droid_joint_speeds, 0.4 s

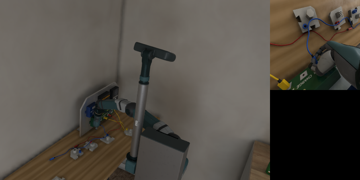R joints -73 74 41 52 -123, 307 688 870, 63 32 -71, -73 -8 -68, 0, tips 22 37 106, 19 57 108, 6 45 62. Torso joints 671. Base. Camera -1124 -303 2020, 81 40 -42, 48 -87 11

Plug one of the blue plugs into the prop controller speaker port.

[0.00, 0.05, -0.08, 0.03, -0.01, 1.00, -0.002, 0.001, -0.005, 0.000, 0.000, 0.000, 0.000, 0.000, 0.000, 0.000, 0.000, 0.000, 0.000]
